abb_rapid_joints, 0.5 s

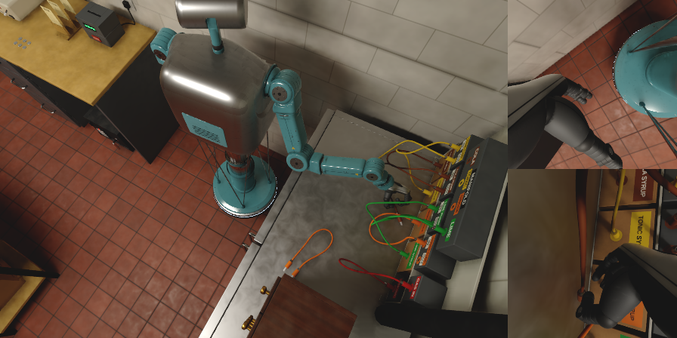R joints -21 19 92 94 10 -60 -41, -91 -787 1096, -55 -38 -74, 57 -82 0, 12, tips 17 28 106, 18 66 107, 6 44 74. L joints 5 7 -33 26 17 -40 26, 93 230 657, -75 -4 -66, -65 -16 75, 96, tips 15 12 123, 21 -106 124, 4 -106 125. Torso joints 524. Base. Camera -599 -467 2282, 33 21 -92, 43 -90 -5
T_ROB_R: MoveAbsJ [-20.6,19.2,91.8,94.2,9.8,-60.5,-41.4], vmax, fine, tool0;
T_ROB_R: g_MoveTo 12.1;
T_ROB_R: Set_thumb [17.4,27.9,106.0];
T_ROB_R: Set_index [17.7,66.4,107.4];
T_ROB_R: Set_middle [6.5,43.6,73.8];
T_ROB_L: MoveAbsJ [4.9,6.6,-33.1,26.2,17.4,-39.6,25.6], vmax, fine, tool0;
T_ROB_L: g_MoveTo 96.0;
T_ROB_L: Set_thumb [15.2,12.0,123.1];
T_ROB_L: Set_index [21.2,-105.7,124.2];
T_ROB_L: Set_middle [4.1,-106.2,125.3];
Set_torso [524.3];
Set_base [0.0,0.0,0.0];

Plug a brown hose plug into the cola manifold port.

T_ROB_R: MoveAbsJ [-24.1,22.1,94.6,86.2,20.1,-57.7,-46.2], vmax, fine, tool0;
T_ROB_R: g_MoveTo 11.9;
T_ROB_R: Set_thumb [17.4,27.8,105.9];
T_ROB_R: Set_index [17.7,66.4,107.3];
T_ROB_R: Set_middle [6.5,43.2,73.4];
T_ROB_L: MoveAbsJ [4.9,6.5,-33.1,26.1,17.4,-39.6,25.6], vmax, fine, tool0;
Set_base [0.0,-0.1,0.0];
